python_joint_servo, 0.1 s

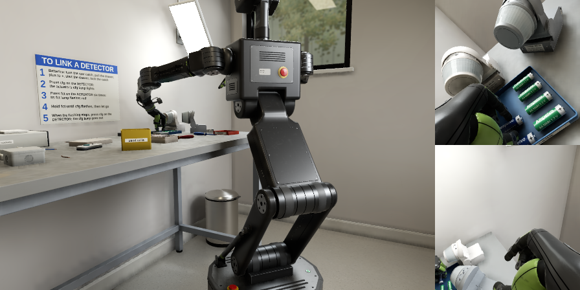R joints 86 38 -73 115 53 -64 108, 519 3 1118, 13 70 -71, 98 -18 0, 23, tips 15 20 124, 16 73 125, 6 43 74, -10 40 66, -21 39 60. L joints 77 48 -90 51 122 -56 -64, 600 351 867, 0 0 -100, -60 80 1, 8, tips 15 -30 124, 15 -63 125, 6 -44 75, -10 -40 66, -21 -39 59. Torso joints 426. Base. Camera -1169 641 988, 93 -34 -12, -34 -94 -1
right.servo_j([1.500, 0.655, -1.275, 2.003, 0.926, -1.123, 1.878])
right.gripper.move(0.023)
right.move_thumb(0.015, 0.020, 0.124)
right.move_index(0.016, 0.073, 0.125)
right.move_middle(0.006, 0.043, 0.074)
right.move_ring(-0.010, 0.040, 0.066)
right.move_little(-0.021, 0.039, 0.060)
left.servo_j([1.337, 0.835, -1.567, 0.899, 2.133, -0.972, -1.108])
left.gripper.move(0.008)
left.move_thumb(0.015, -0.030, 0.124)
left.move_index(0.015, -0.063, 0.125)
left.move_middle(0.006, -0.044, 0.075)
left.move_ring(-0.010, -0.040, 0.066)
left.move_little(-0.021, -0.039, 0.059)
torso.move(0.426)
base.move(0.000, 0.000, 0.000)

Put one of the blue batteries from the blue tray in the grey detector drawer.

right.servo_j([1.500, 0.655, -1.275, 2.002, 0.928, -1.123, 1.878])
left.servo_j([1.338, 0.832, -1.566, 0.895, 2.133, -0.973, -1.108])
left.gripper.move(0.001)
left.move_thumb(0.015, -0.036, 0.124)
left.move_index(0.015, -0.059, 0.125)
left.move_little(-0.021, -0.039, 0.060)
